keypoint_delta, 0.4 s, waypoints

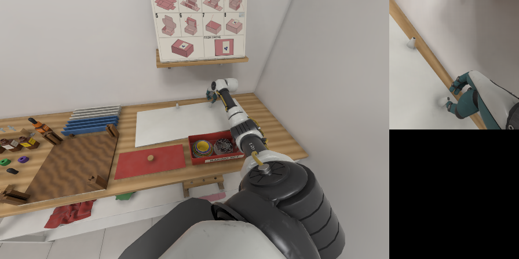R 123 533 748, 0 98 19, -53 -17 83, 23, tips 15 28 124, 24 66 125, 6 66 125, -10 40 66, -22 39 59. Base. Camera 608, 1 75 66, 100 -2 0

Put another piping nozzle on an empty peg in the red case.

R502526504499499503504501496t500500500i500500500m500500500r500500500l500500500 B500500500
